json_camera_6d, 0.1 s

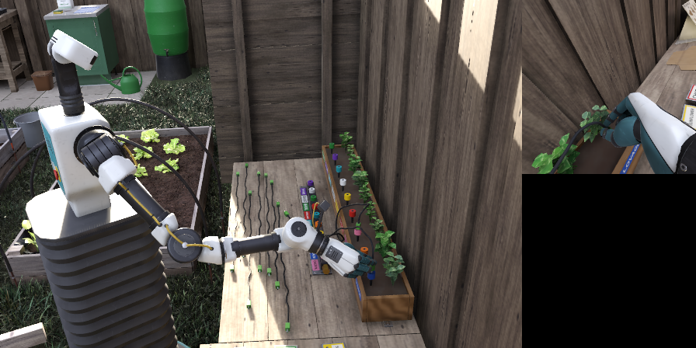R 303 240 1447, 80 27 54, 41 40 -82, 0, tips 15 37 125, 16 56 126, 7 44 74, -10 40 66, -22 39 60. Base. Camera 1066, -6 -88 -47
{"arm": {"position": [0.303, 0.240, 1.447], "rotation": [0.431, -0.877, -0.210, 0.414, 0.400, -0.818], "gripper": 0.000, "thumb": [0.015, 0.037, 0.125], "index": [0.016, 0.056, 0.126], "middle": [0.007, 0.044, 0.074], "ring": [-0.010, 0.040, 0.066], "little": [-0.022, 0.039, 0.060]}, "base": [0.000, 0.000, 0.000]}

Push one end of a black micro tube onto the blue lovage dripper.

{"arm": {"position": [0.302, 0.247, 1.447], "rotation": [0.432, -0.877, -0.210, 0.414, 0.400, -0.818], "gripper": 0.000, "thumb": [0.017, 0.058, 0.118], "index": [0.020, 0.037, 0.118], "middle": [0.007, 0.044, 0.071], "ring": [-0.010, 0.040, 0.063], "little": [-0.021, 0.039, 0.057]}, "base": [0.000, 0.000, 0.000]}
